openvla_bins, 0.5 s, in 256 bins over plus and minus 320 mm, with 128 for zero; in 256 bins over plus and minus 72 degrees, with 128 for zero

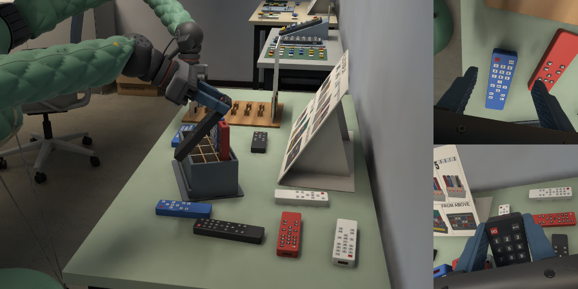R 12 -86 1090, 86 44 24, 1 46 -89, 42. L -88 -133 1647, -2 98 18, 98 5 -20, 68. Base. Camera 617, 0 -92 -39

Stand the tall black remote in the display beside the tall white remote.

106 93 167 128 134 98 75 128 132 130 125 124 129 158 128 128 128
